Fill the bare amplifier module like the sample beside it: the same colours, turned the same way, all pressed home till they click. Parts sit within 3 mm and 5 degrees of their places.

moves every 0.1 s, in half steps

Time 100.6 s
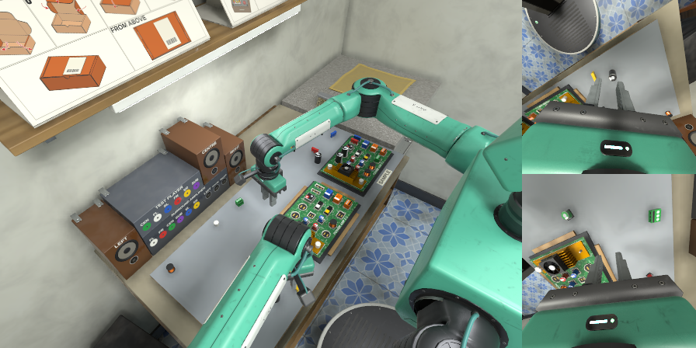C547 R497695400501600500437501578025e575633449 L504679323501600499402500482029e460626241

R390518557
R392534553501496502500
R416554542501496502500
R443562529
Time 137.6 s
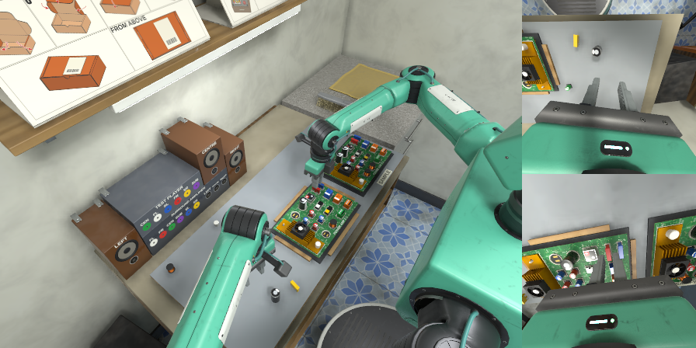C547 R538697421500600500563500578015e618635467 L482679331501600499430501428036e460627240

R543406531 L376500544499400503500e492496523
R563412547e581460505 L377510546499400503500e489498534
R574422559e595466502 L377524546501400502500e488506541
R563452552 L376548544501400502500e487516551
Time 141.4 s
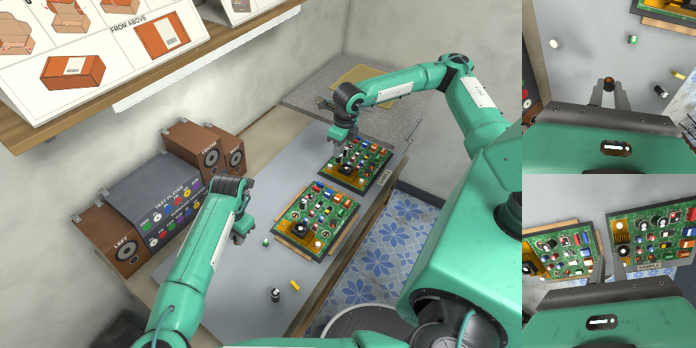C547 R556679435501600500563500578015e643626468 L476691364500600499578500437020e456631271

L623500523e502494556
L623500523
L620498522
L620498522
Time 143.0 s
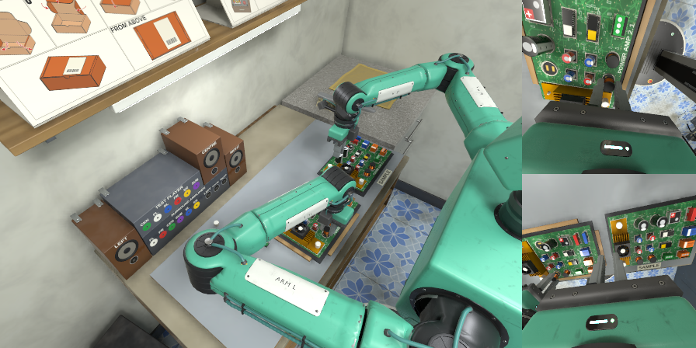C547 R556679435500600500563500578015e643626468 L540704376500600500578499437020e468637319

hold
hold
L498498497
hold
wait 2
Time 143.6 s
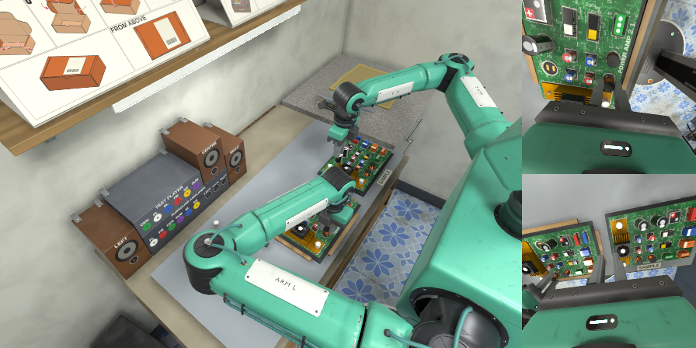C547 R556679435500600500563500578015e643626468 L540704376501600500578499437020e468637319

L501504497
L499510498
L499512498
L501512497
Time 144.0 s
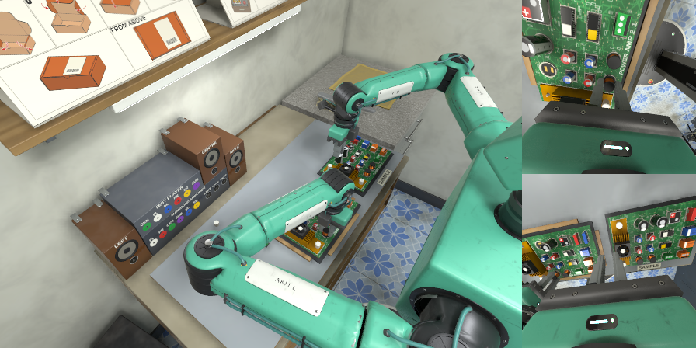C547 R556679435500600500563500578015e643626468 L540706376501600500578499437020e468638319

L501522497
L501528497
L500532496
L500528496
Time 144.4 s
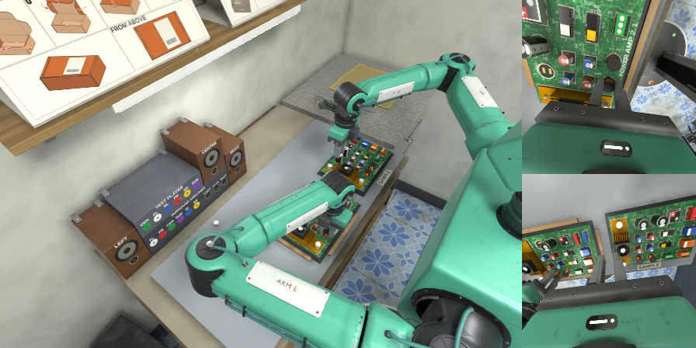C547 R556679435500600500563500578015e643626468 L540707376500600500578500438021e468640319

L500516496
L500504496
L500502496
hold
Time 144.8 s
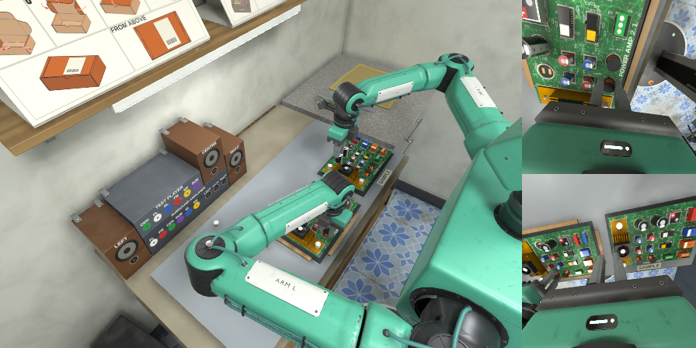C547 R556679435500600500563500578015e643626468 L540707376501600500578500437020e468640319

hold
hold
L500502496500500500514
hold
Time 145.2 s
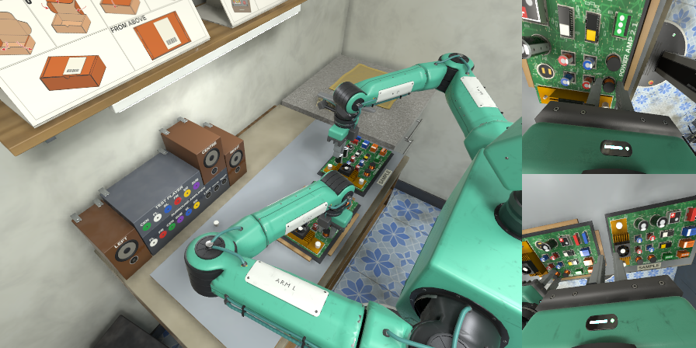C547 R556679435500600500563500578015e643626468 L540708376501600500578500437034e468640319

hold
hold
L501492497
L501460497
L497430495
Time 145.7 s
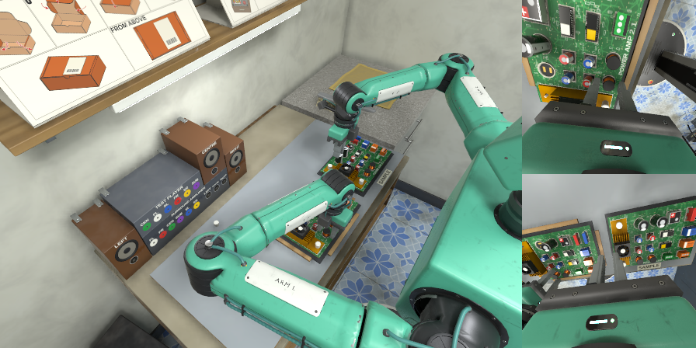C547 R556679435500600500563500578015e643626468 L540704376500600500578500437034e468638318

L483444477500502500500
L464476456
L442494434499502498500
L431498417500504500500
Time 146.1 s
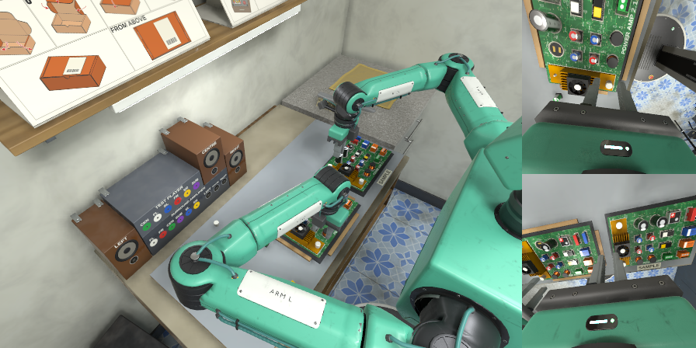C547 R556679435500600499563500578015e643626468 L533697368501600500577499436034e462634307

L425500411500506500500
L426500413e474492375
L426498413498504501500e483490370
L426498413498504501500e490496366
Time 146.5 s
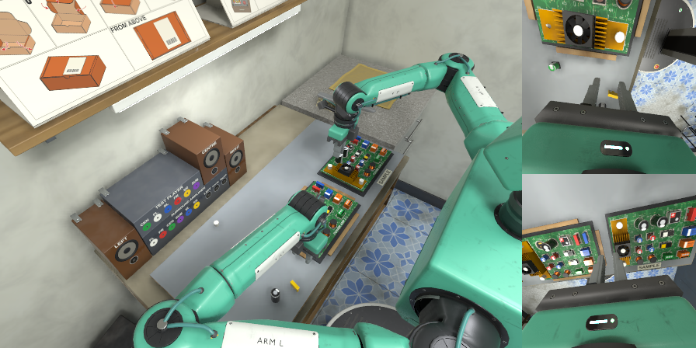C547 R556679435500600500563500578015e643626468 L516697349501600500575499434034e456632279

L425500411498504501500e501498362
L428504416498504501500e511498368
L444518433500504500500e513504396
L463532454
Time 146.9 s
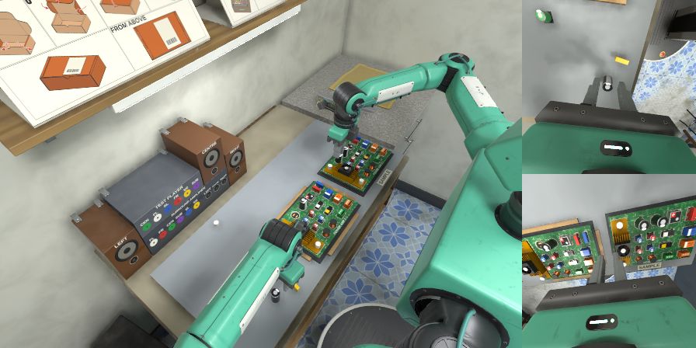C547 R556679434500600500563500578015e643626468 L501699332501600500573499431034e458632250

L480524477
hold
hold
hold
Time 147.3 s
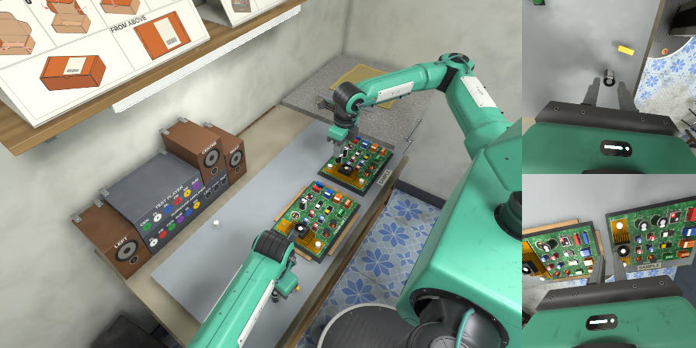C547 R556679435500600500563500578015e643626468 L498702329501600500573499431034e459634246

hold
hold
L504498500
hold
L503500501
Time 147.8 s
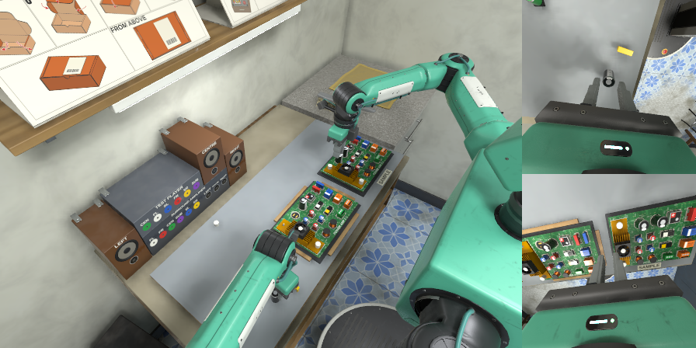C547 R556679435500600500563500578015e643626468 L499702329501600500573499431034e459634246

L502500499
hold
hold
L501518497500502500505
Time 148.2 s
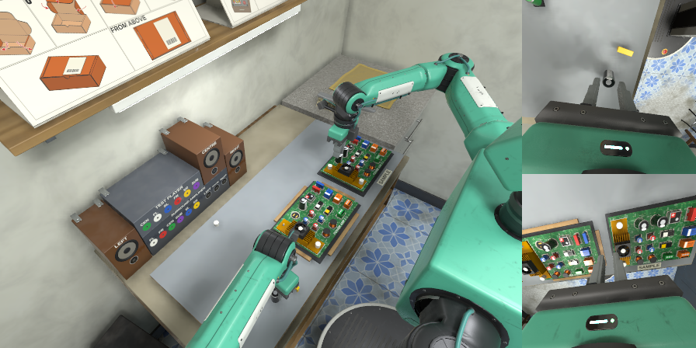C547 R556679435500600500563500578015e643626468 L499702330501600500572499431034e459634246

L501536497
L502534499500502500500
L502522499
L501510497
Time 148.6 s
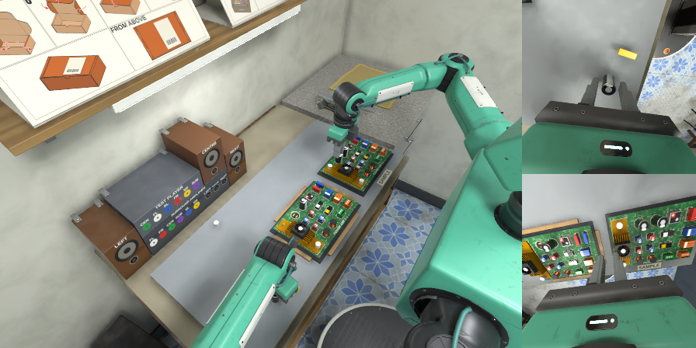C547 R556679435501600500563500578015e643626468 L499709329501600499572499430039e459637247

hold
hold
hold
L502498499500500500461
hold
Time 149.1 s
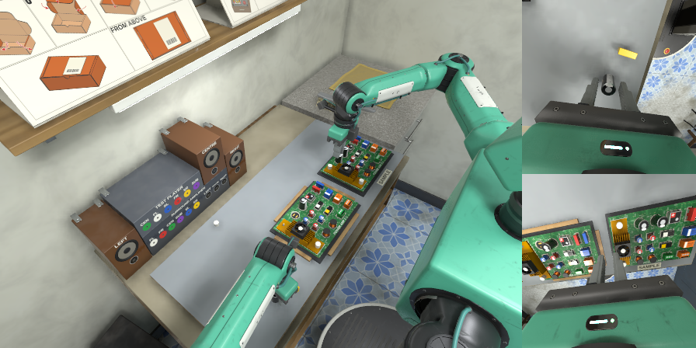C547 R556679435500600500563500578015e643626468 L499709329501600500572499430035e459637247

hold
hold
L506478515500510500500
L513442541500526500500
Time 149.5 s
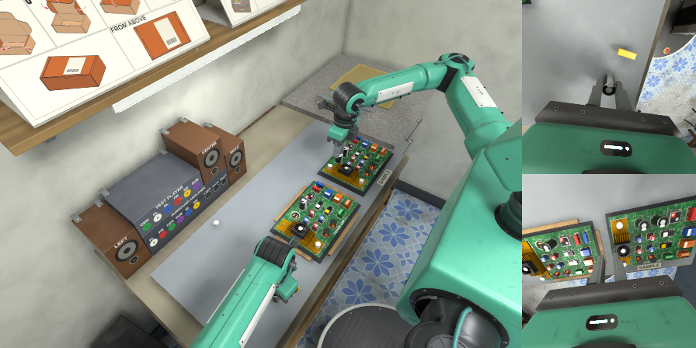C547 R556679435501600500563500578015e643626468 L499708330501600500570499428023e458637248

L522414572501546502500
L530406600501564502500e486448620
L535428616500576500500e493456636
L538464621500578500500e504482642
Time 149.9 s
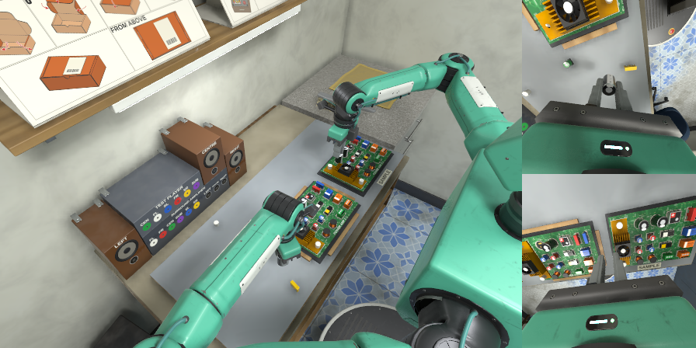C547 R556679435501600500563500578015e643626468 L504691347500600500538500408023e456627272

Re498500501 L537492619500578500500e513498635
L535500616502578499500e522504625
L535500616502578499500e529504619
L535498616502576499500
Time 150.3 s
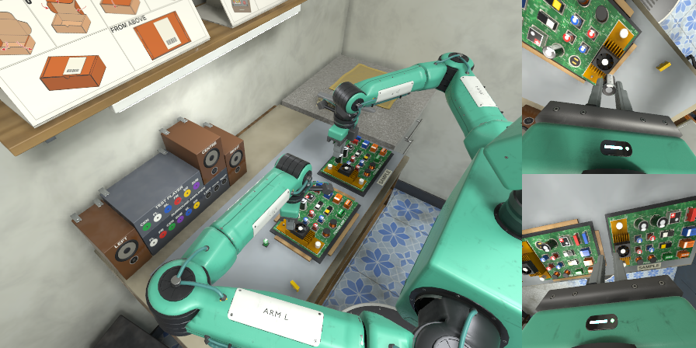C547 R556679435500600500563500578015e643626468 L513689377501600499473499404023e460626301

L531510602503568501500
L522526577503550501500
L511546544503530501500
L503562514
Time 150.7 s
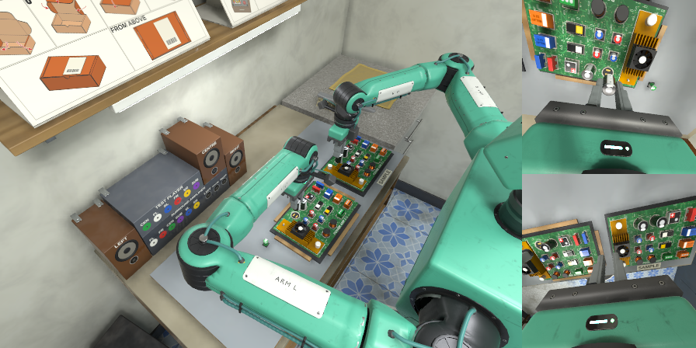C547 R556679435500600500563500578015e643626468 L518694395501600499438499422023e467630317

L499554498502504499500
L497526495
hold
hold
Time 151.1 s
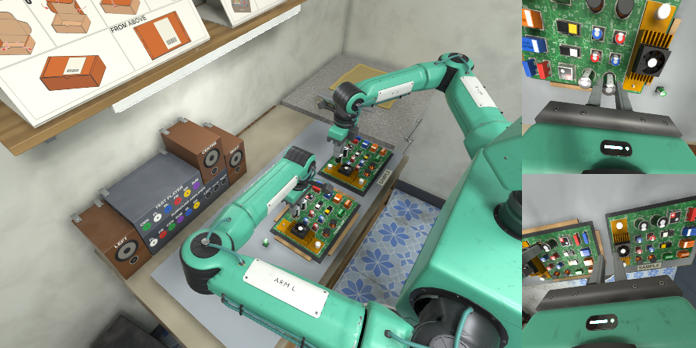C547 R556679435500600500563500578015e643626468 L518702395501600500437500423023e467635318

L501498497
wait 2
L500498496
hold
L498498497
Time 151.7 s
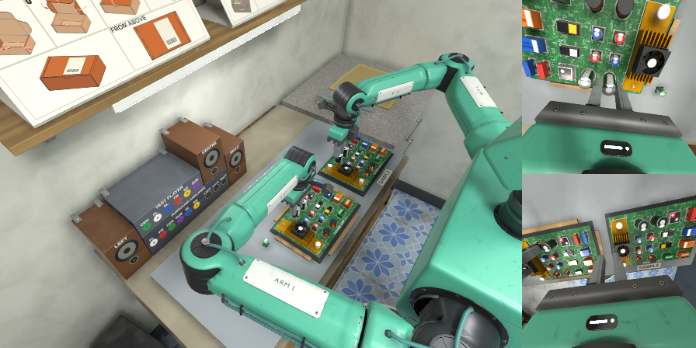C547 R556679435500600500563500578015e643626468 L518702395501600499437500423023e467635318

hold
hold
L501504497500498500500
L499510498
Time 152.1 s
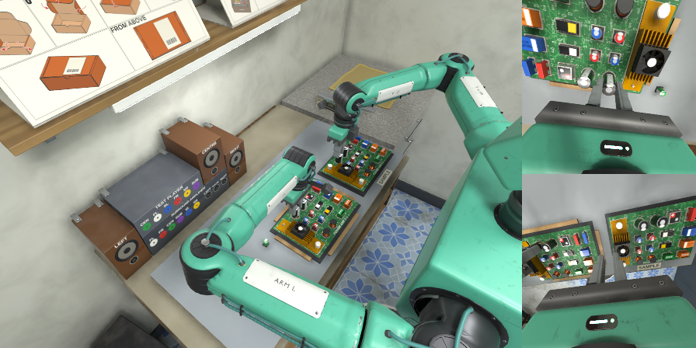C547 R556679435500600500563500578015e643626468 L518702395501600499437500422023e467635317

L499512498
L501514497
L501524497
L501534497
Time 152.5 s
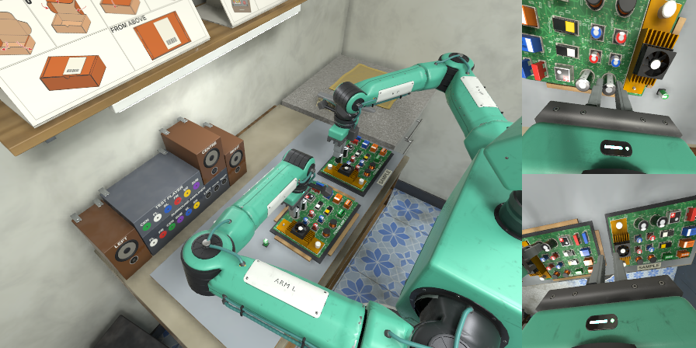C547 R556679435500600500563500578015e643626468 L518705395501600500437500422023e467636318

L500538496
L500534496
L500520496
L500508496
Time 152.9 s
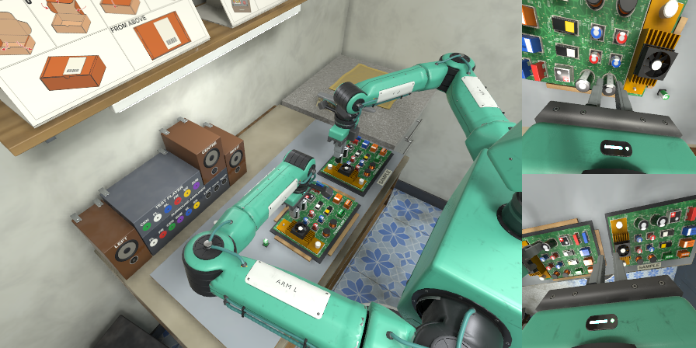C547 R556679435500600500563500578015e643626468 L518705395500600500437500422023e467637318

L500504496
hold
hold
hold
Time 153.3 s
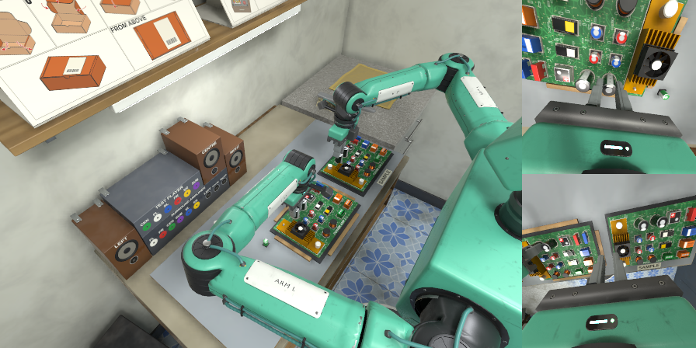C547 R556679435500600500563500578015e643626468 L518705395500600500437500422023e467637318

L500504496499500498510
L500504496499500498508
hold
L501498497500500500500
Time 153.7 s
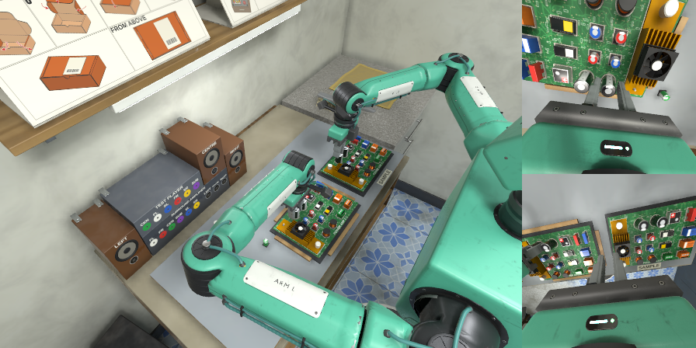C547 R556679435500600500563500578015e643626468 L517706395501600499437500422031e467637318

L501490497
L501458497
L496430497
L472438495
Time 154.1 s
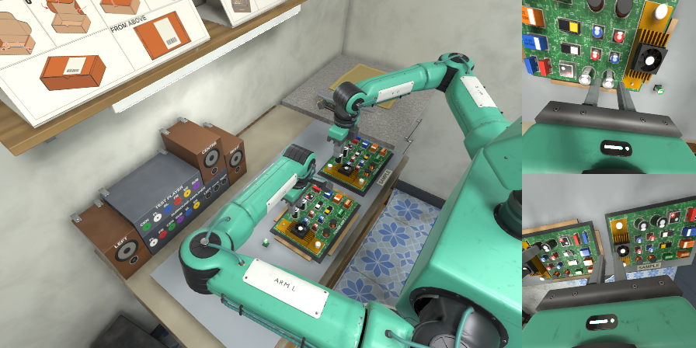C547 R556679435500600500563500578015e643626468 L517698395501600500437500422031e467633317

L443464493
L413484491
L390494492
L382498490
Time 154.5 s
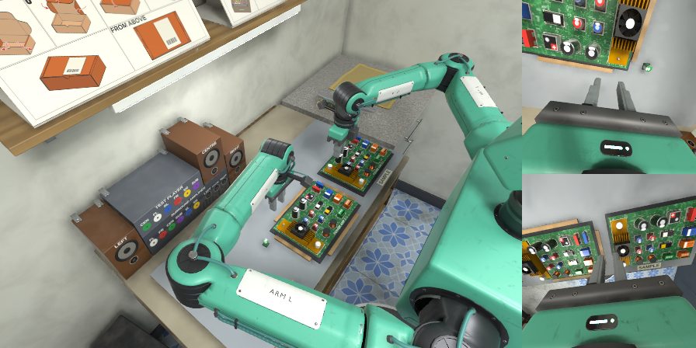C547 R556679435500600500563500578015e643626468 L503693394501600499437500422031e463630308

L382500490
L382498490
L381502491
L382526490
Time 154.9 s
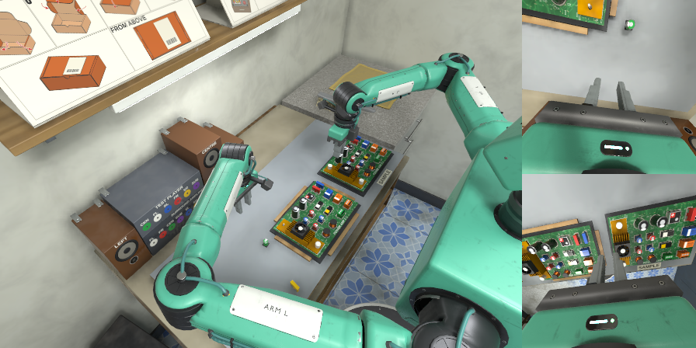C547 R556679435500600500563500578015e643626468 L473693393501600499437500422031e460631300

L387552490e498522497
L411568492
L440566495
L470542496
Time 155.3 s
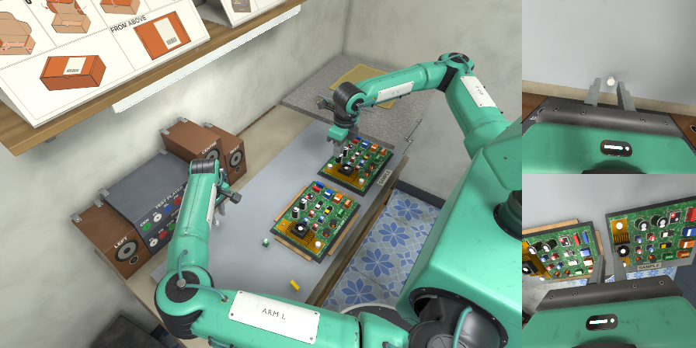C547 R556679435500600500563500578015e643626468 L454705392502600499437500422031e460637299

hold
hold
hold
L502500499
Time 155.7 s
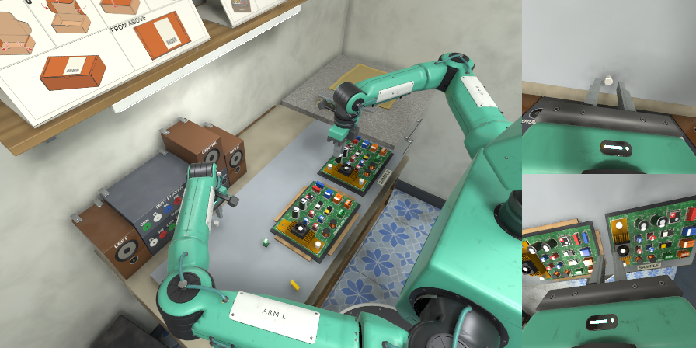C547 R556679435500600500563500578015e643626468 L452708391501600500437500422031e460638299

hold
L502500499
L502500499
hold
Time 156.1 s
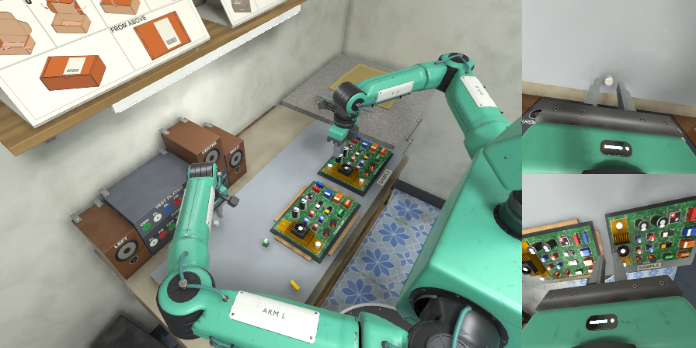C547 R556679435500600500563500578015e643626468 L452709392501600500437500422031e460638300

L502498499
hold
hold
L501510497
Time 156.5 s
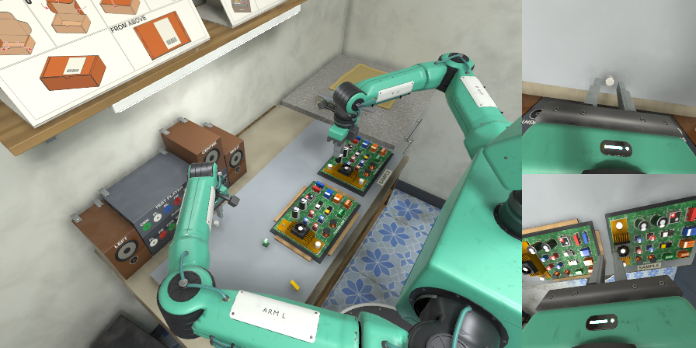C547 R556679435500600500563500578015e643626468 L452709392501600500437500422031e460638300

L501520497
L501520497
L501512497
hold
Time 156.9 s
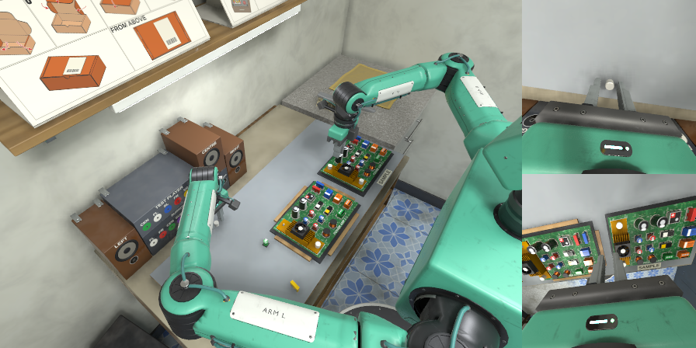C547 R556679435500600500563500578015e643626468 L452713392501600499437500422031e460640300

L501500497
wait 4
L500496496
hold
hold
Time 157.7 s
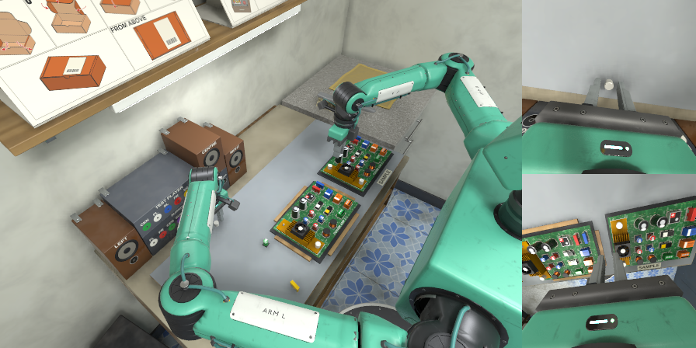C547 R556679435500600500563500578015e643626468 L452713392501600500437500422031e460640300

hold
L501498497500500500469
hold
hold
hold
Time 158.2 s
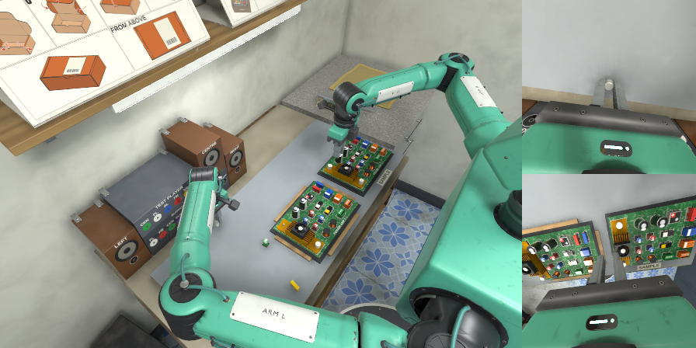C547 R556679435500600500563500578015e643626468 L452713391501600499437500422015e460640300

L519478496
L546440493
L578428489
L607452486
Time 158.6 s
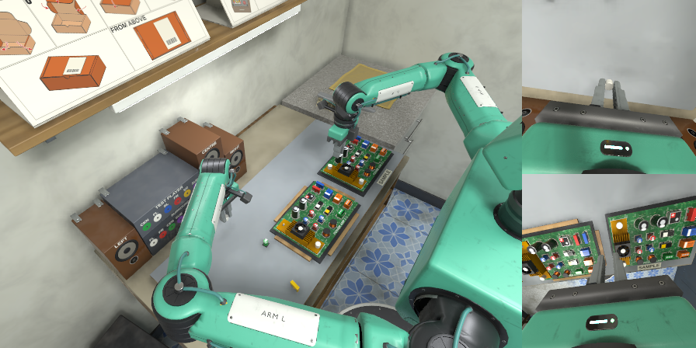C547 R556679435500600500563500578015e643626468 L464702390500600500437500422015e459635298

L624478484
L628494484
L626498485
L627500486
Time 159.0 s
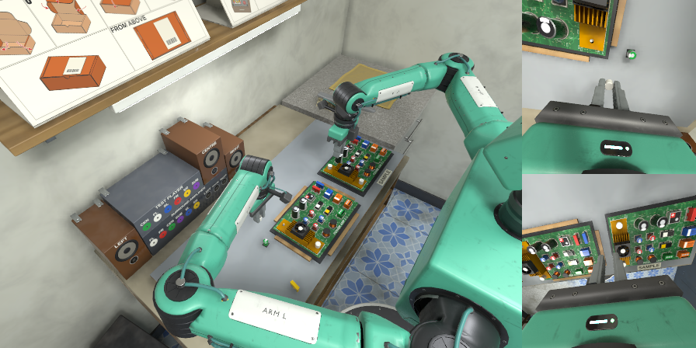C547 R556679435500600500563500578015e643626468 L492700387500600500437500422015e460634299

L614504487e511498537
Re496504500 L583514488e509504529
L551514492
L520508496
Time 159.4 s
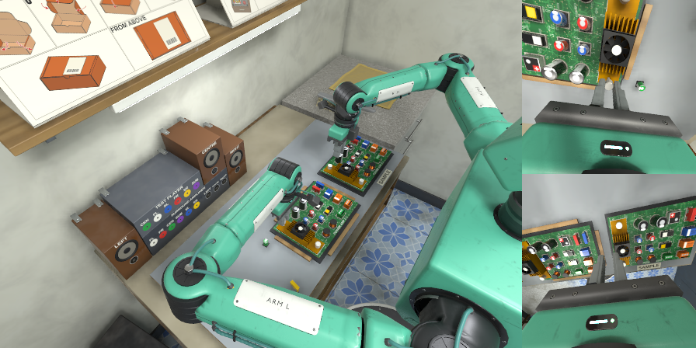C547 R556679435500600500563500578015e643626468 L508703385501600499437500422015e462635305

hold
hold
hold
L501502497
L501508497
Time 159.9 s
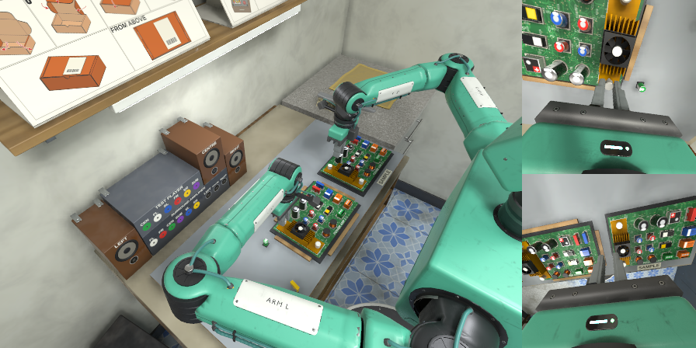C547 R556679435500600500563500578015e643626468 L508703385501600499437500422015e462635305

L501516497
L501520497
L501528497
L501532497
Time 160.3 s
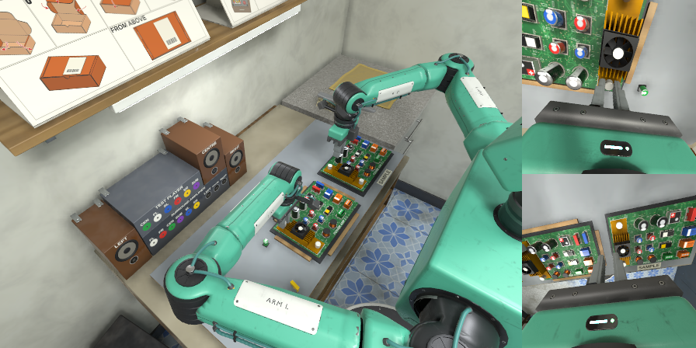C547 R556679435500600500563500578015e643626468 L508706385501600499437500422015e462637305

L501534497
L501530497
L501520497
L500510496
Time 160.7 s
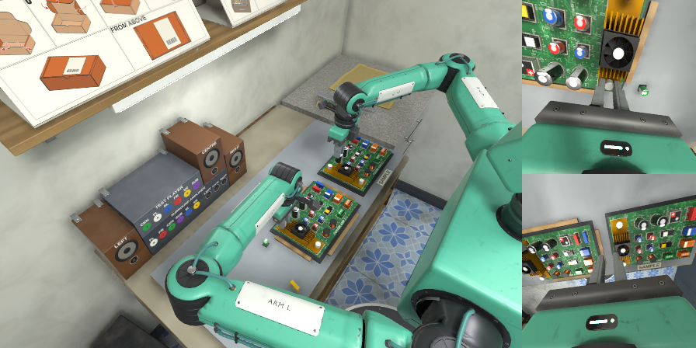C547 R556679435500600500563500578015e643626468 L508707385500600500437500422015e462637306

L500508496
hold
hold
hold
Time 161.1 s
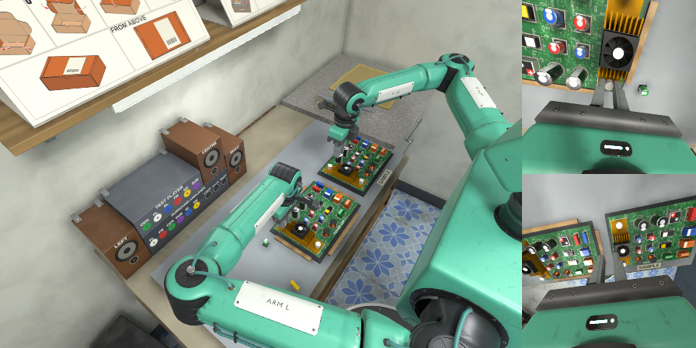C547 R556679435500600500563500578015e643626468 L508707385501600500437500422015e462637305

L501508497500500500516
hold
L501506497
hold
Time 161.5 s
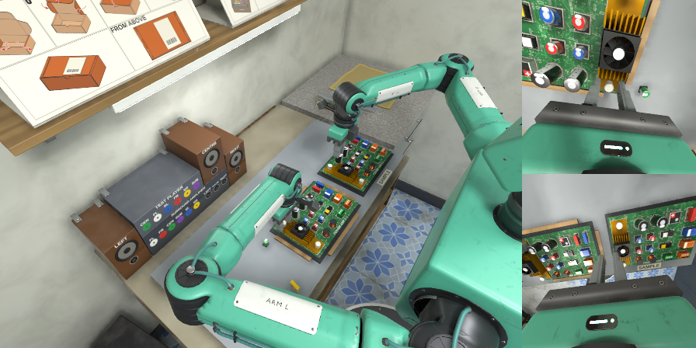C547 R556679435501600500563500578015e643626468 L507708385501600500437500422031e462638305

R499502494 L503490496
R482524480 L501458497
R460550465 L496424493
R440566449 L485408474
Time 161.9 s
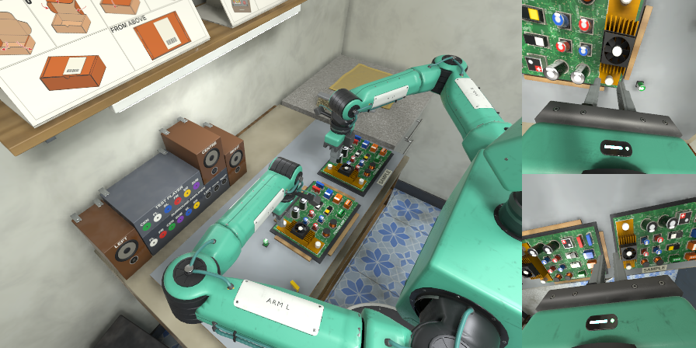C547 R552685431501600500563500578015e637628468 L508699385501600500437500422031e461634304

R428570437 L472408449
R439570444e411528492 L455414422
R457566460 L445426405
R479538479 L442454400
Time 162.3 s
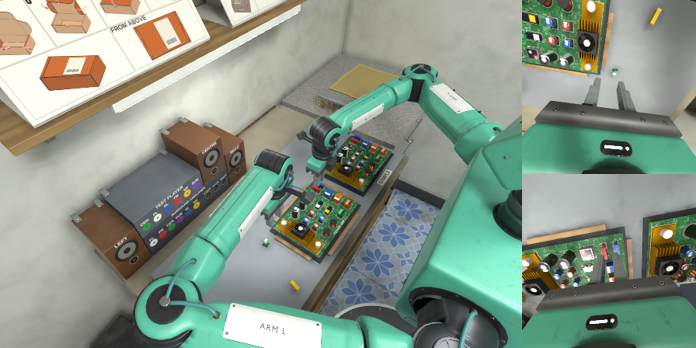C547 R539700421501600500563500578015e618634467 L498681370501600500437501422031e457624286

R496512493 L441484398
L441498398e499506384
L443502401e507506389
L455500422e509504410
